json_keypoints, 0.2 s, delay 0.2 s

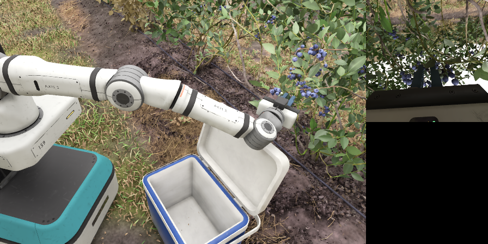R 901 274 625, 39 92 -3, -92 39 6, 14. Camera 741 -485 1119, -19 74 -65, 97 25 0
{"arm": {"points": [854.0, 163.5, 628.6, 916.1, 267.4, 623.8, 885.3, 280.5, 625.7]}}

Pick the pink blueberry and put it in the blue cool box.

{"arm": {"points": [853.8, 163.9, 629.3, 913.2, 268.9, 624.8, 887.9, 279.7, 626.4]}}
